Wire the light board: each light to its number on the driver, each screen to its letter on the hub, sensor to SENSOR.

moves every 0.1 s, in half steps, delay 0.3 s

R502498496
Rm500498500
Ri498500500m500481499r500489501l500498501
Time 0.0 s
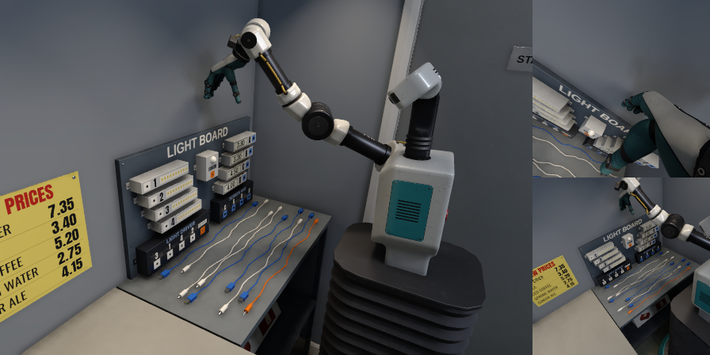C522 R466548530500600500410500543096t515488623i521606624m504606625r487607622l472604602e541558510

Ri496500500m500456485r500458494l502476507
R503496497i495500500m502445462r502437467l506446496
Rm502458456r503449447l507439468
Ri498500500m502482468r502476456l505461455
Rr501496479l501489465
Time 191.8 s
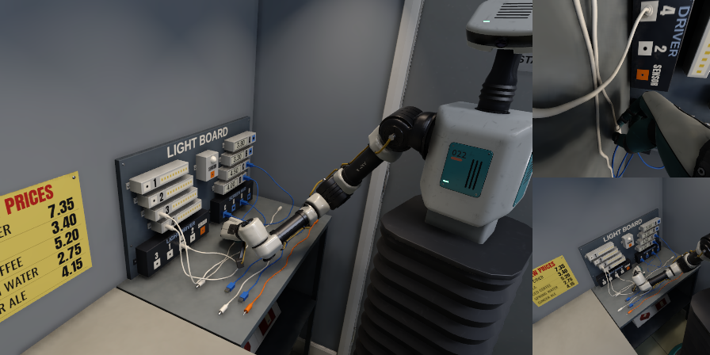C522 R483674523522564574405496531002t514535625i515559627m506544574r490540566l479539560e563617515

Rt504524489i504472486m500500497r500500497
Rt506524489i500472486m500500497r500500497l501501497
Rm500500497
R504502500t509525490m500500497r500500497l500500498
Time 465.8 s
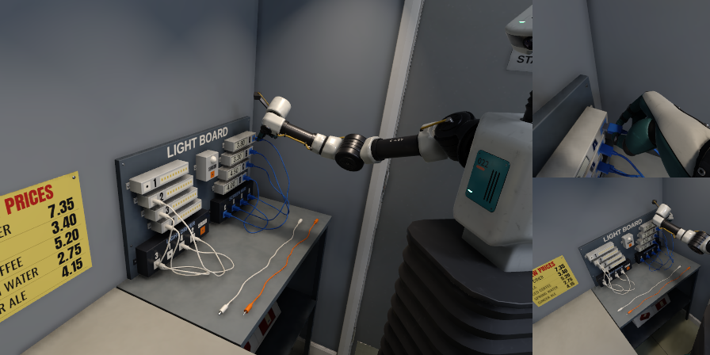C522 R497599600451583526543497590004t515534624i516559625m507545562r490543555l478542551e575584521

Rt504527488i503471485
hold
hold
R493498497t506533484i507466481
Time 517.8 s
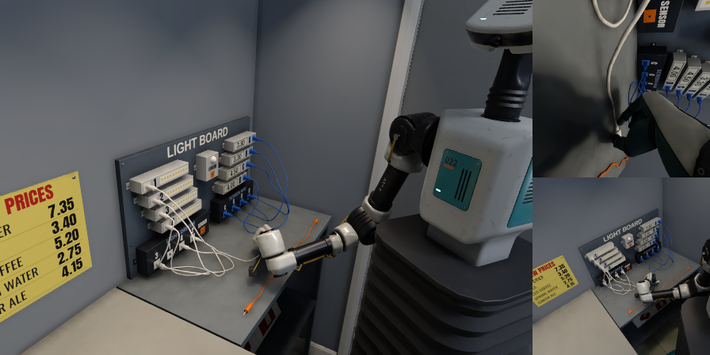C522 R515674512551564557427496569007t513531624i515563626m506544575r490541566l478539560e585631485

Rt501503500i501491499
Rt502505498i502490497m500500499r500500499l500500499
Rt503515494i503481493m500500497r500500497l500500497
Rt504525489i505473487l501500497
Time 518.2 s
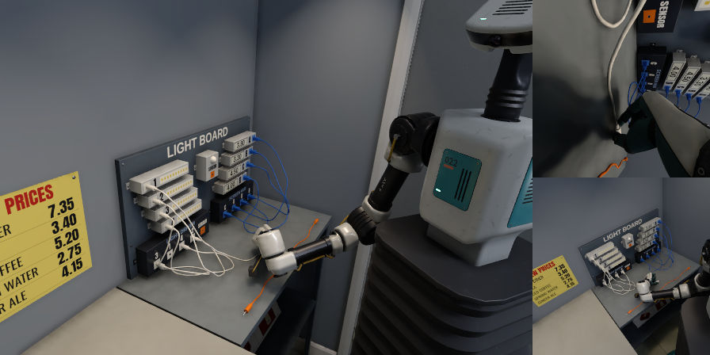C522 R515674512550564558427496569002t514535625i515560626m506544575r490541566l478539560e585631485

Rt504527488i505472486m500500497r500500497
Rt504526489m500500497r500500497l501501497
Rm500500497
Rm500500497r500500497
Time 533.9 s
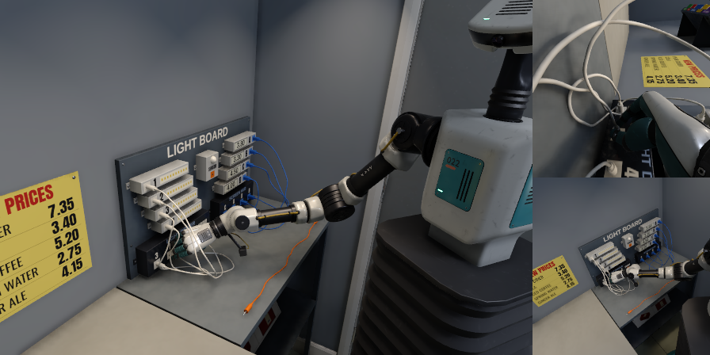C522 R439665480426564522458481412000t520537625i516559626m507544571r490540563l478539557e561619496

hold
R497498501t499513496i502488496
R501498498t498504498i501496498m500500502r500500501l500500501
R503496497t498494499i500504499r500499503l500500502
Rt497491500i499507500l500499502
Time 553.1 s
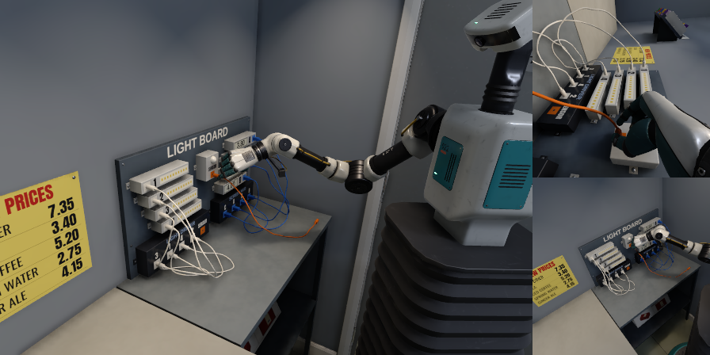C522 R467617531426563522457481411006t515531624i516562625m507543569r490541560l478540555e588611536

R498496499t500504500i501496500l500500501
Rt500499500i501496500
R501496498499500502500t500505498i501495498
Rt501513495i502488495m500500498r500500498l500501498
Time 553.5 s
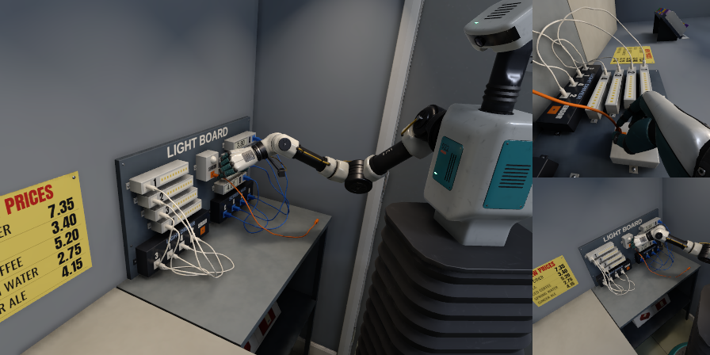C522 R467617531426563522458481411001t515535624i516559625m507544574r490540566l479539559e587611536

R497496501t500508498i500496498m500500497r500500497
Rl501501498
R496494500i500496499
R493494501
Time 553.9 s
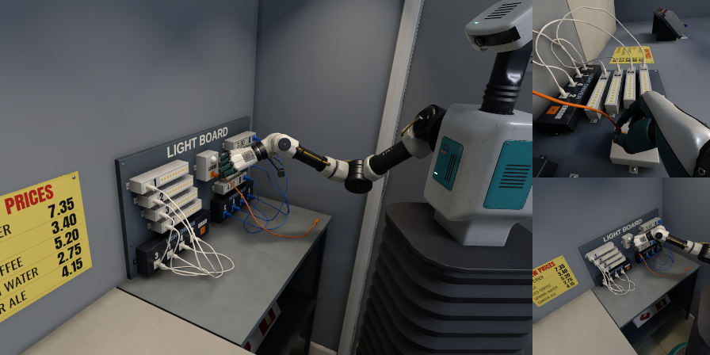C522 R467617531425563522458481412000t516537624i517556624m507544573r490540566l478539559e587610536

R490496502
R487496505
R483496508
R482496510
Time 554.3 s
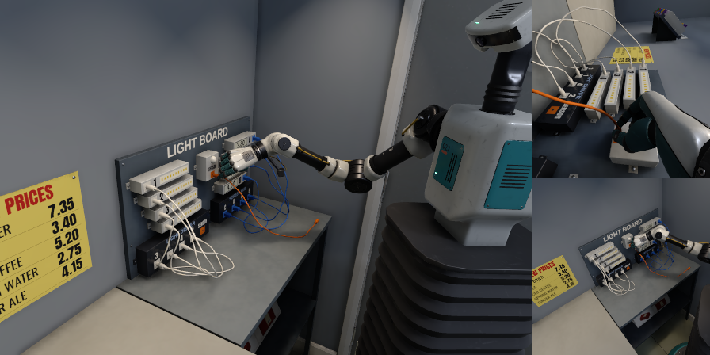C522 R467617531426563522458481411000t516538624i516557625m507544571r490540563l479540557e587610536

R480498511
R480498511
hold
hold
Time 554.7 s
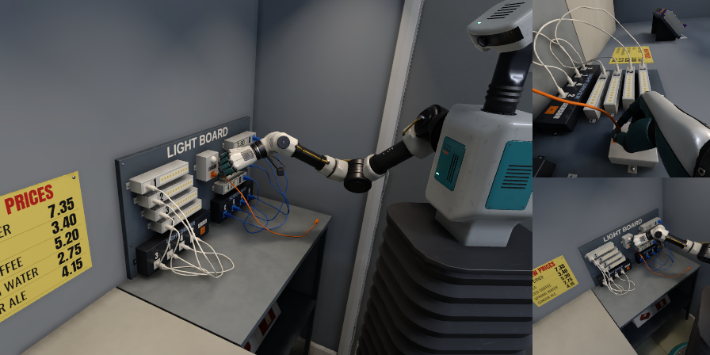C522 R466616532426563521458480411000t518538624i516556625m507544571r490540563l479540557e586610535

R484500506
hold
hold
hold
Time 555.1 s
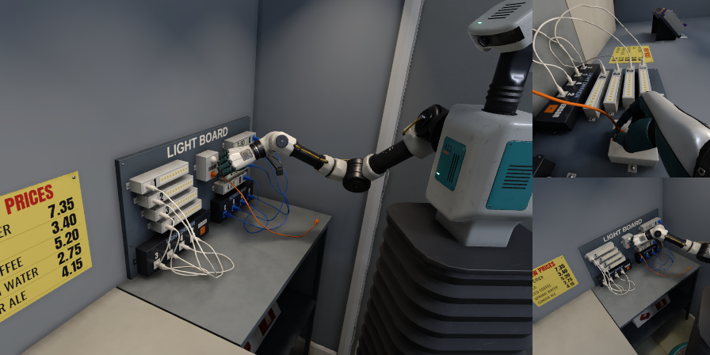C522 R465616532426564521458480411000t518537624i516556625m507544571r490540563l479540557e585609535

hold
R495498502t498504499i500497499
R503498499t499501500i500499500
R503498499t500499500i500501500
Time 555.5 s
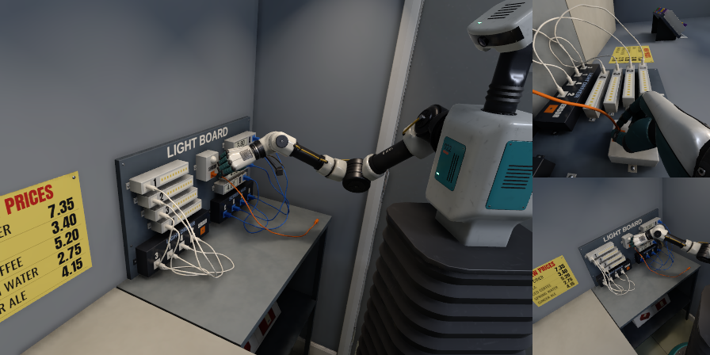C522 R465616532426563521458480411000t518537624i516556625m507544571r490540563l479540557e585609535

R503496499t501496500i500503500
R504494495t501494500i500505500
R510488493t499491500i499509500m500500502r500500501l500500501
R521480487t498493500i499509500r500500502
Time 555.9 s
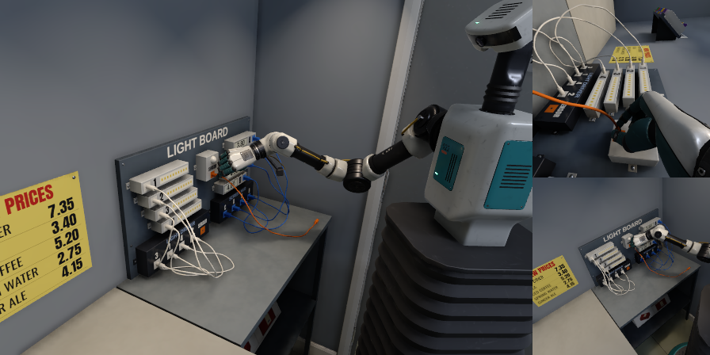C522 R465616532425563522458481411000t517537624i516557625m507544571r490540563l479540557e586610536

R532470483i499505500l500500502
R542464479t498499500i499501501m500500502r500500502
R544462480l500499501
R531474485t499500500
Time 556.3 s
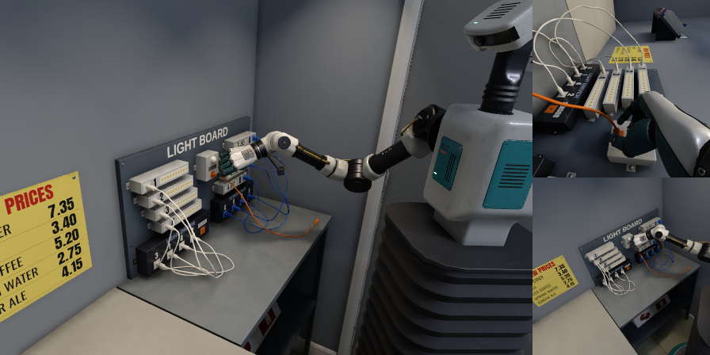C522 R467615531425563522458481412011t517529624i516565625m507544572r490540564l479540558e587610537

hold
R502496496
hold
hold
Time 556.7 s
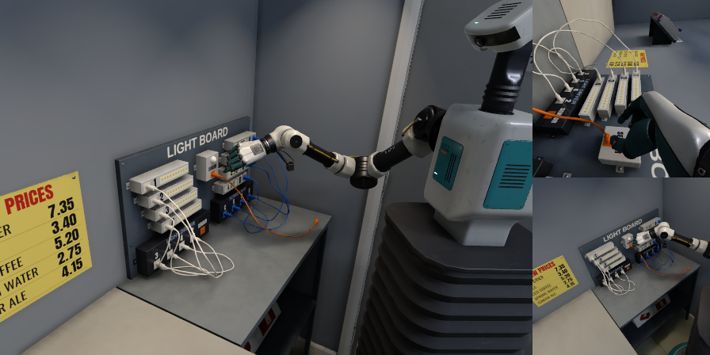C522 R474609528425563522458481412013t515528624i515567626m507544574r490540566l478539559e593608542

R525506494502510496500t499501500i500499500
R550516492501522492500
R573532493502534490500
R585540501502540490500
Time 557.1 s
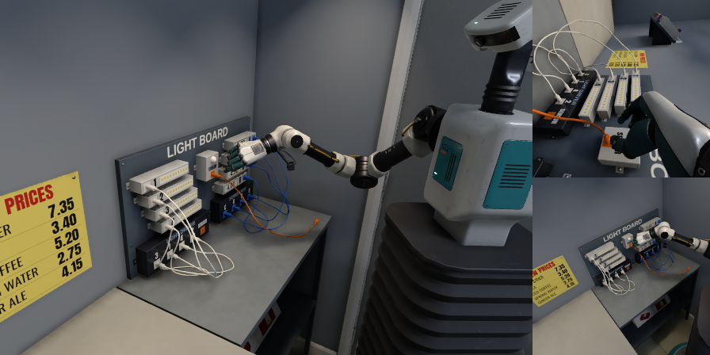C522 R474609528425563522458481412013t515528624i515567626m507544574r490540566l478539559e594608542

R591550508502544490500
R588552513502546490500
R587552517503546493500
R587552517503546493500
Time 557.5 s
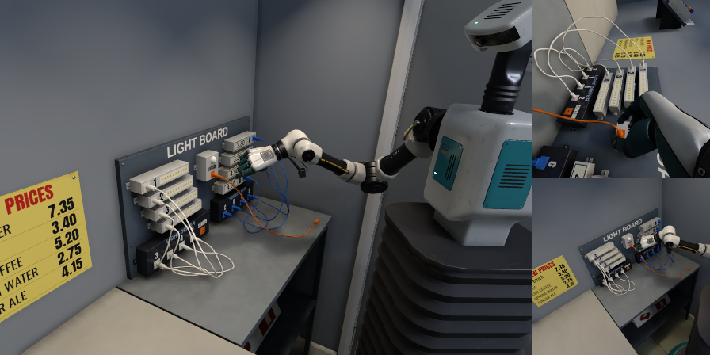C522 R487615528435567536440485421011t515529624i515566626m507544574r490540566l478539559e604613541

R588550518503546493500
R588550518503546493500
R587550521504544495500
R585552525504546495500
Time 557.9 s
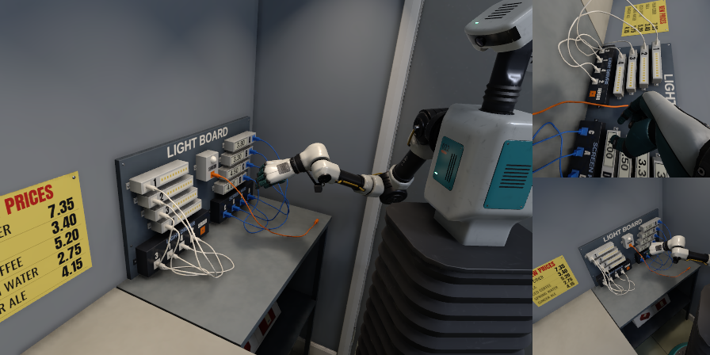C522 R505625532453569554419489443011t515529624i515566626m507544574r490540566l478539559e619620534

R582552532504546495500
R577554539504546495500
R571554547504546495500
R568556554504546495500
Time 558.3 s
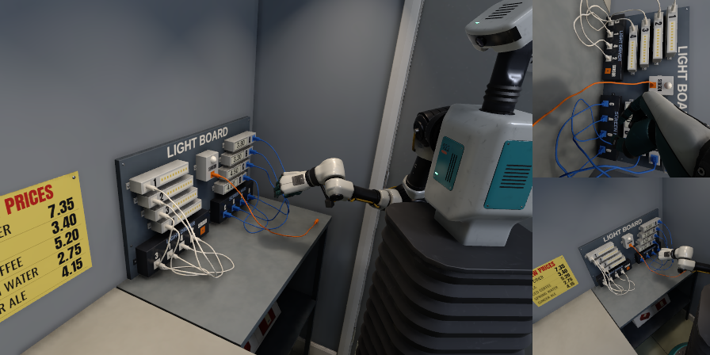C522 R523635537473570567405493470011t515529624i515566626m507544574r490540566l478539559e633625524

R563556559505546498500
R560556562507546499500
R562558558507546499500
R562558552505544498500
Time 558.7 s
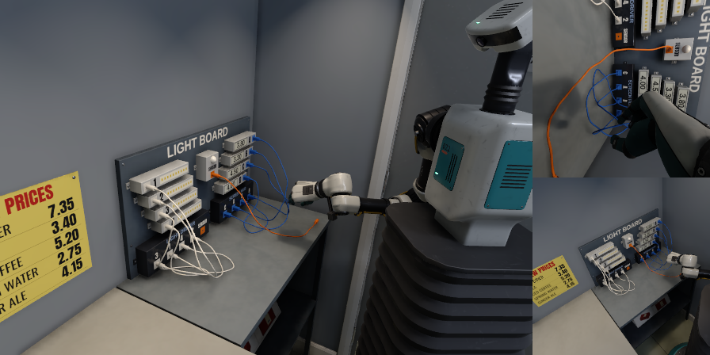C522 R539646546497569573400496500011t515529624i515566626m507544574r490540566l478539559e641625521

R556550536505536498500
R544540524504526500500
R525522509503514499500
R508508501
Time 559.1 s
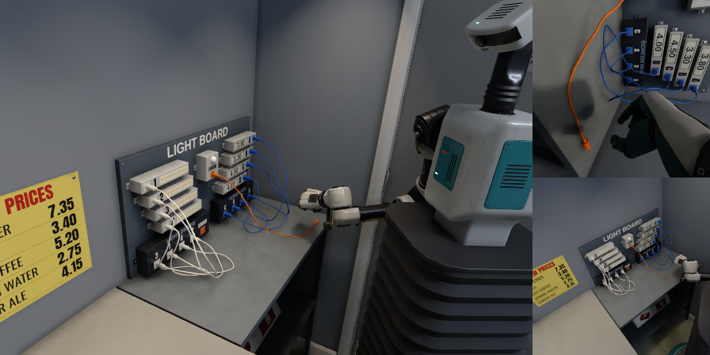C522 R553658557520566573405496530011t515529624i515566626m507544574r490540566l478539559e645623523

R499498497
hold
hold
hold
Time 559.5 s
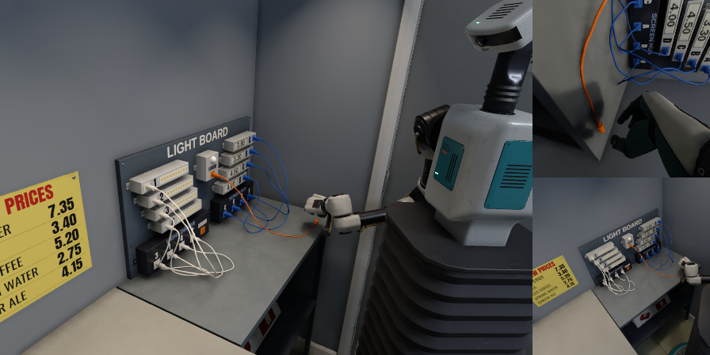C522 R559664561529564571409495542011t515529624i515566626m507544574r490540566l478539559e646623522

hold
R495498498
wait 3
R499514508
R502532516
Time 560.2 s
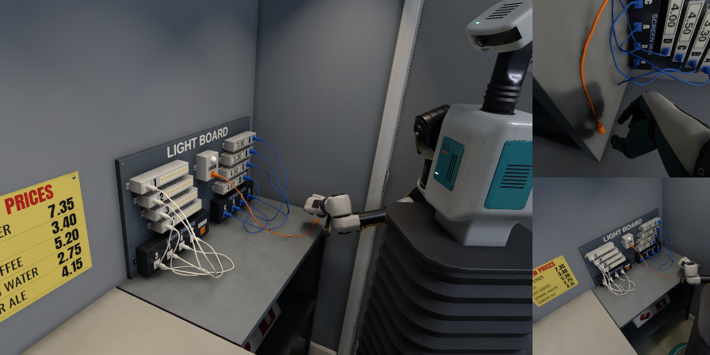C522 R559664561529564571409496542011t515529624i515566626m507544574r490540566l478539559e645623521

R502540516
R500536511
R498528504
R500522500
R501512498
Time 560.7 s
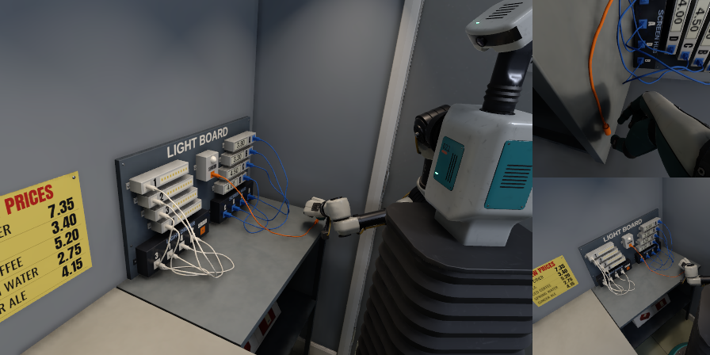C522 R559669563529564571409496542011t515529624i515566626m507544574r490540566l478539559e645623522

R499504497
Rt502499501
hold
Rt504499501
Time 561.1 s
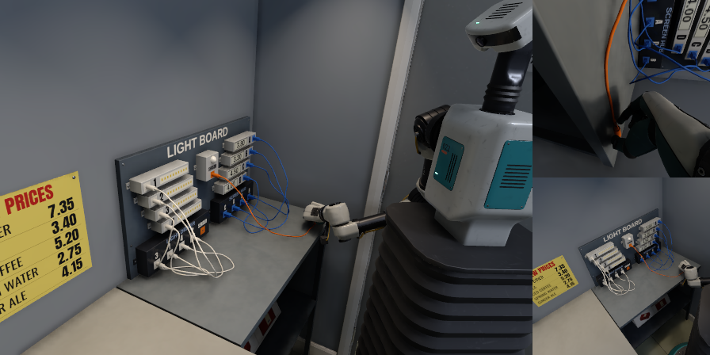C522 R559674564529564571409495542011t513529624i515566626m507544574r490540566l478539559e644624521

Rt503506500i501494500
hold
Rt503507500i501493500
R500502500t502506500i501492500
Rt502506500i501492500
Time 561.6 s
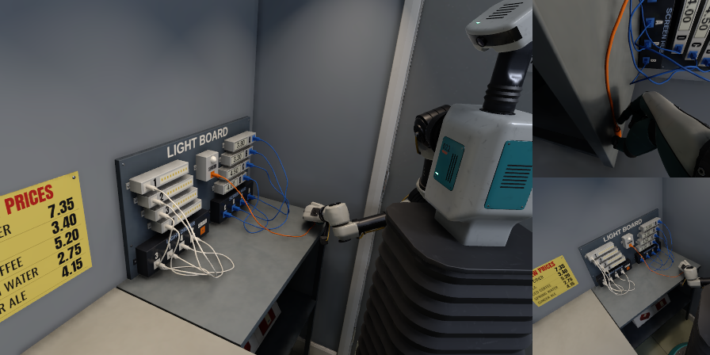C522 R559674564529564571409496541010t513529625i515565626m507544574r490540566l478539559e644624520

Ri501491499
Rt502511496i502487495m500500499r500500499
Rt504521492i504478490m500500497r500500497l501500497
Rt505528487i506470485
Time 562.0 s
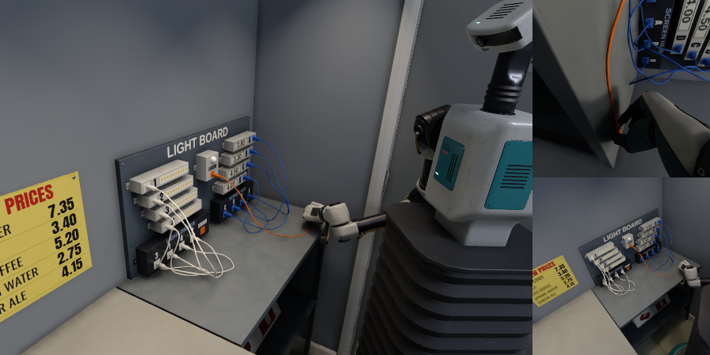C522 R559674564529564571409495541002t513535625i515560627m507544574r490540566l478539559e644624521

Rm500500497r500500497
Rm500500497r500500497l501501497
Rm500500497
Rt504526489m500500497r500500497
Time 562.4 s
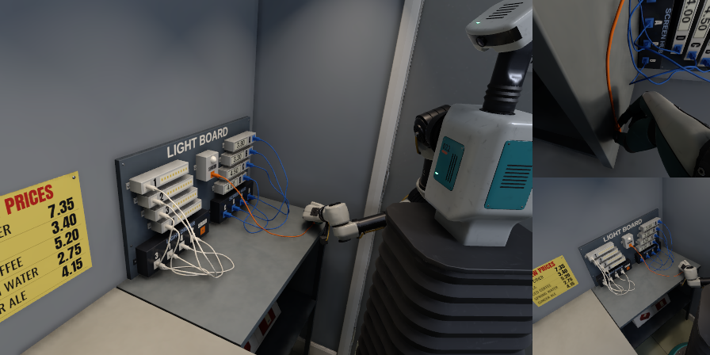C522 R559674564529564571409495541000t514537624i516558626m507544572r490540564l479539557e644624521

Rm500500497r500500497l500500498
R503498499
R503490497m500500497r500501497l500500498
R503478499
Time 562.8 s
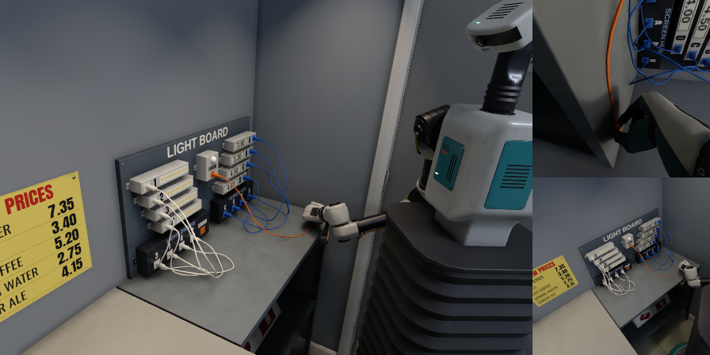C522 R559674564529564571409495541000t514537624i516558626m507544568r490540560l479540554e644624521

R499464497t504520493i504477491m500500497l500501499
R497466497t503513496i503485495r499501499l500501499
R497480497500502500500m500501498
Rr500501499l500501499
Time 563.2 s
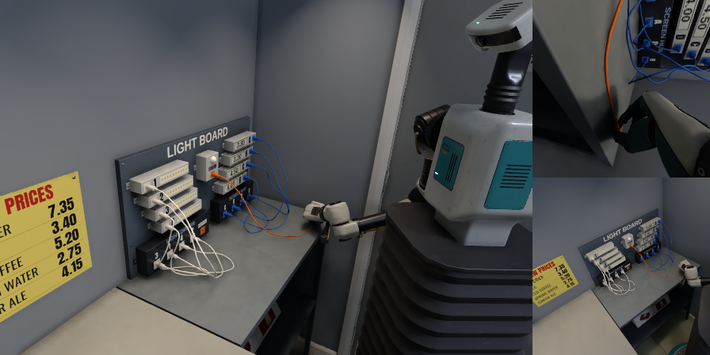C522 R559672564529564571409495542000t513537624i516558626m507544565r490541557l479540552e645624521

R498496499r500502499
hold
R498494495500498500500
R487480481500488500500
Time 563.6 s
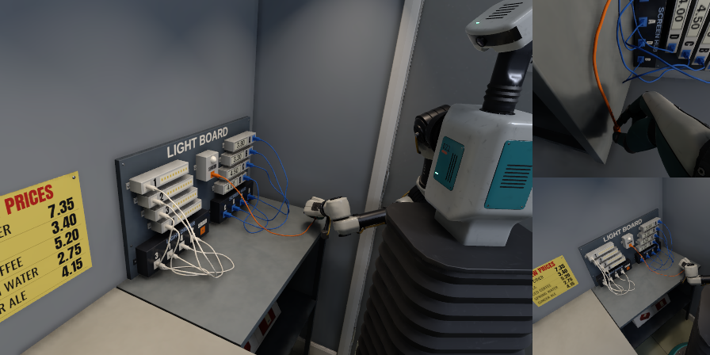C522 R559668564530564571409495542001t513536625i517558626m507545563r490542556l478541551e645623523

R474464464500478500500
R457452445499466502500
R442448434499458502500
R430450427498456504500t504514495
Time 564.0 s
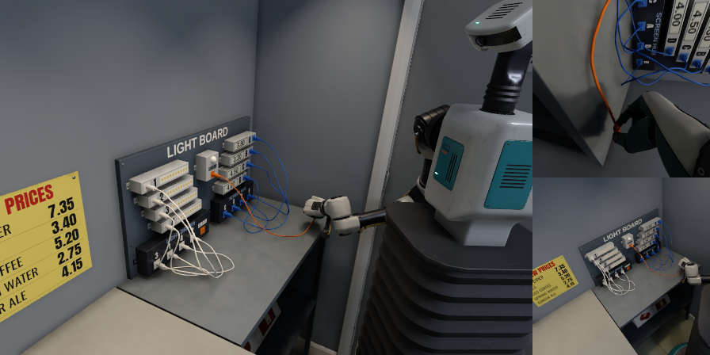C522 R557666562526565572408495538001t513536625i517558626m507545563r490543556l478542551e645623523

R423458428498456504500t504517494i501483493
R416468429498458504500t505520493i502480492
R413474430499458502500t505523491i503478490
R411480434499458502500t505525490i505476489
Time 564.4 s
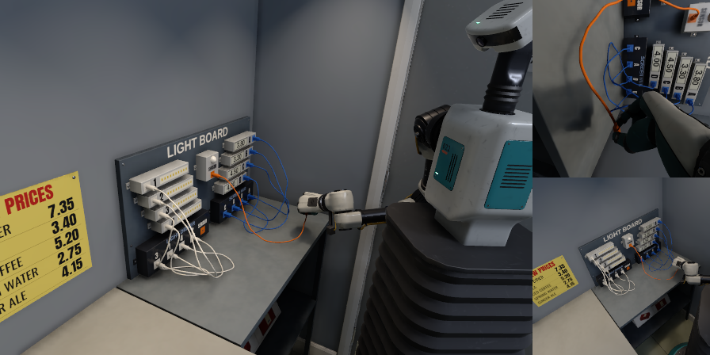C522 R545657550505565576401494512001t514536625i517558626m507545563r490543556l478542551e646624519

R410488436498458504500t505527488i504473487
R408496437498458504500t505529488i505472487
R406500440498458504500t505529487
R405506444498456504500t505528488
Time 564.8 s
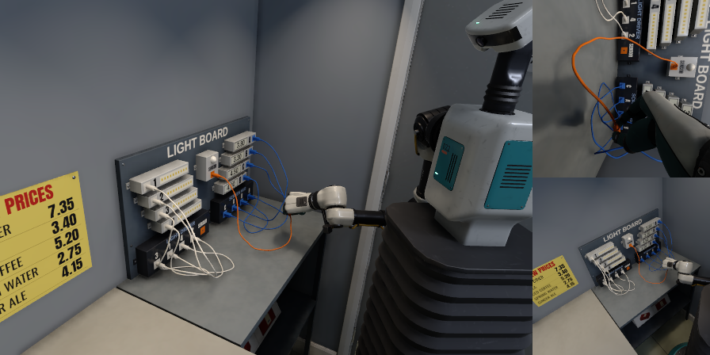C522 R527652537483565574402493484000t514536625i516557626m507545563r490543556l478542551e638630509

R403512448498456504500
R403518452498456504500
R401522456499454502500
R400528464499450502500
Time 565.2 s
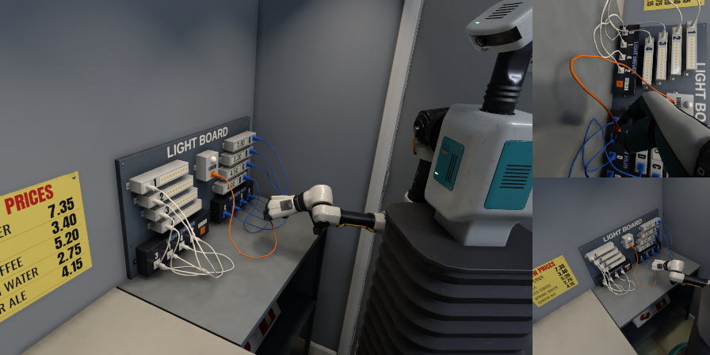C522 R508653526461565565410490457000t514536625i516557626m507545563r490543556l478542551e627633503

R399532470497448503500
R408532481497450503500
R415530488497452501500
R423526496499464502500
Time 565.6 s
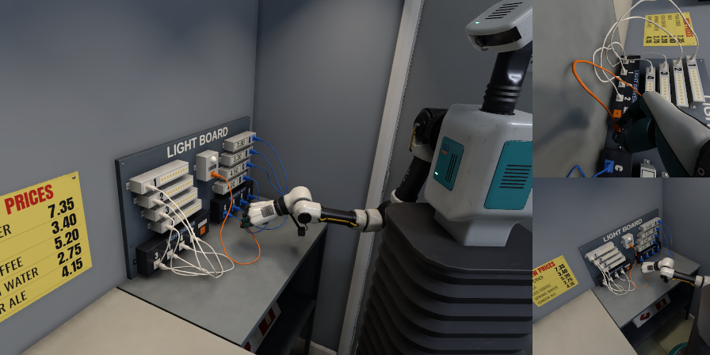C522 R487658518442564550429489431000t514536625i516557626m507545563r490543556l478542551e612633503

R427520502497480501500
R440516506
R457508507
R478502505
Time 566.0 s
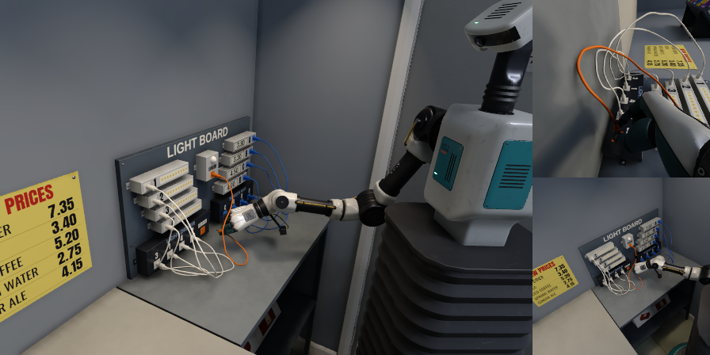C522 R470664515429563531450487414000t514536625i516557626m507545563r490543556l478542551e595627509

Rt503521492i504480491
R502496501t502514495i502486495
hold
hold
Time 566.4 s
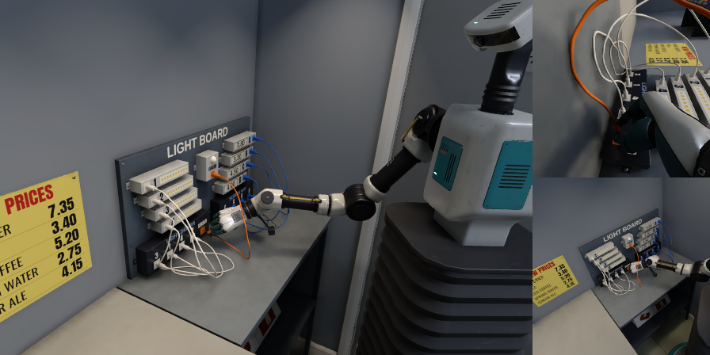C522 R462666517429564530452486414000t514536625i516557626m507545563r490543556l478542551e584623509

Rt503515495
hold
R503496497
R505496498
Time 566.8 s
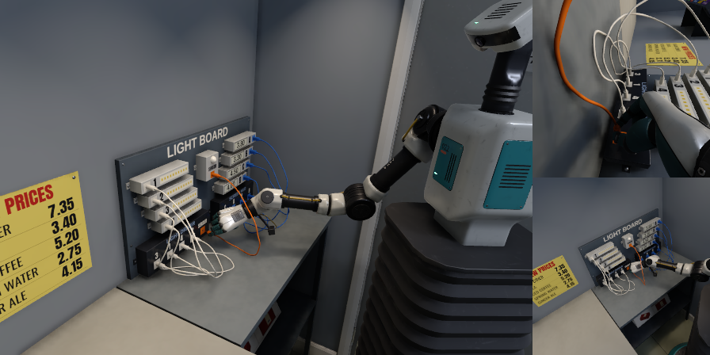C522 R462666517429564530452486414001t514535624i516558626m507545563r490543556l478542551e583622509

hold
hold
hold
R497494503500490500500
R493494506500482500500
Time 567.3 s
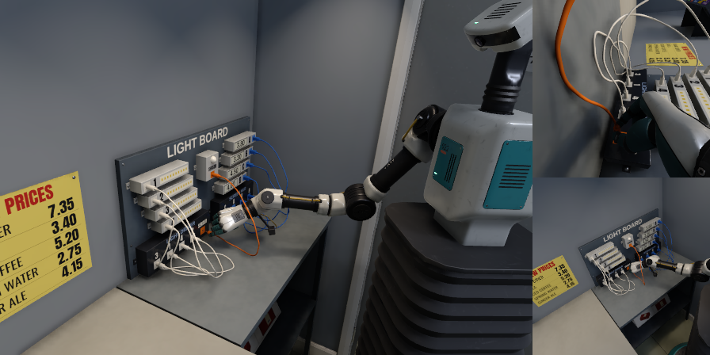C522 R462666517429564530452486414001t514535624i516558626m507545563r490543556l478542551e584623509

R492492507500486500500t503516495i503484494
Rt503515495i502486495
hold
hold
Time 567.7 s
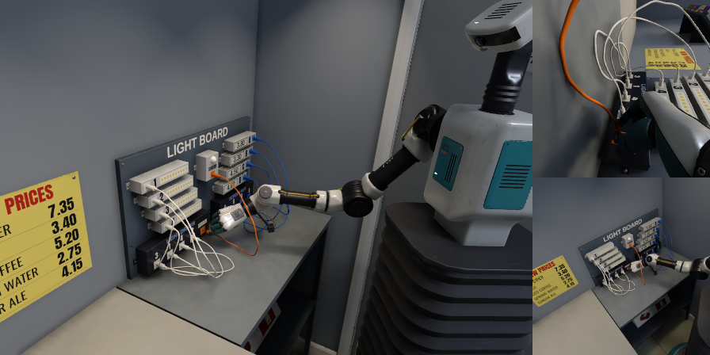C522 R461666517427564524458486410001t514535624i516558626m507545563r490543556l478542551e582621511

R503496497500498500500
hold
hold
R498496499500498500500
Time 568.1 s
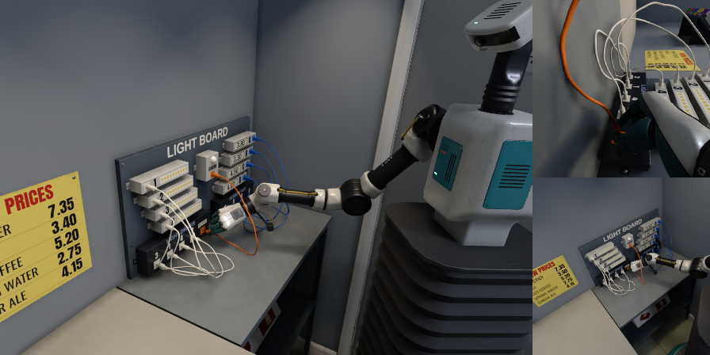C522 R461665518427564524459486410001t514535625i516557626m507545563r490543556l478542551e581620512

R496496500
R493496501500498500500
R495496502
R495494502
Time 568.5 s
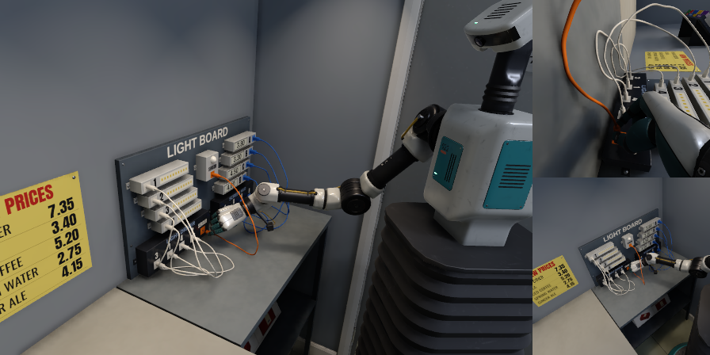C522 R460666518427564522460486409001t514535625i516557626m507545563r490543556l478542551e580620513

R497494501
R497494501
Rt503518494i503483494
Rt503520493i504480493
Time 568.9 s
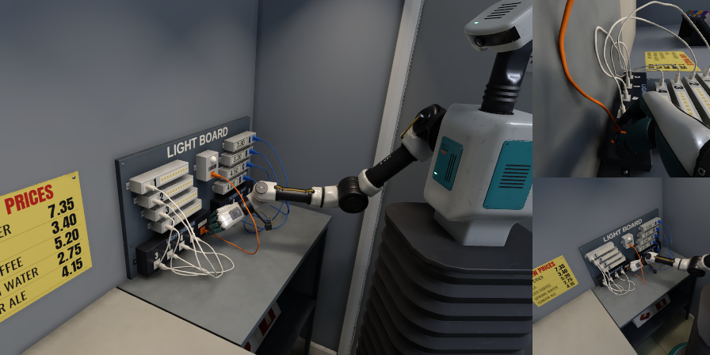C522 R459666518427564522461486409001t514535625i516557626m507545563r490543556l478542551e578618513

Rt503523492i504478491
Rt503525490i503475489
Rt503527488i501472486
Rt505528488i504471486
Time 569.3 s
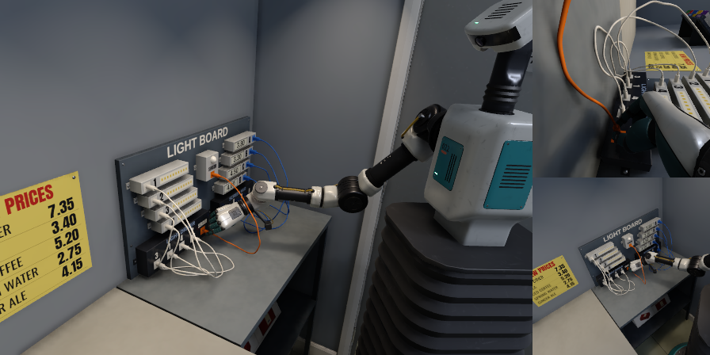C522 R459666519427564522461486409000t515536624i519557627m507545563r490543556l478542551e578618513

hold
R498494499
R496492500
R492492503
